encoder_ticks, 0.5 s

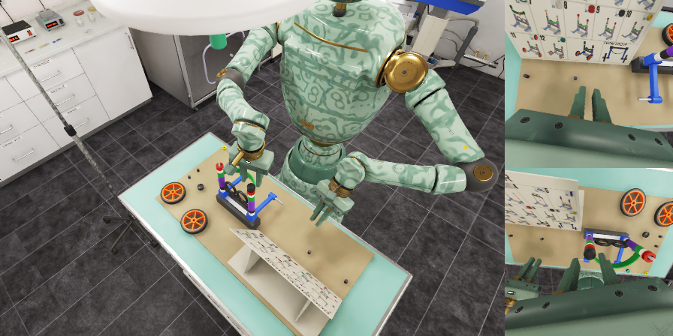R joints 84 -9 -62 62 113 -138 -85, 528 68 273, 2 0 -100, 34 -94 1, 35. L joints 44 66 -66 132 51 -79 -96, 429 251 129, 52 -9 -85, -17 -99 0, 14. Torso joints 299. Base. Camera 878 424 958, -44 -44 -78, -69 73 -2
3002,1944,1344,2751,3329,481,1078,35,2546,2793,1299,3555,2626,1148,953,14,299,0,0,2048

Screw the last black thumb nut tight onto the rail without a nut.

2981,2017,1379,2778,3323,488,1018,38,2546,2793,1299,3555,2626,1148,953,14,299,0,0,2048
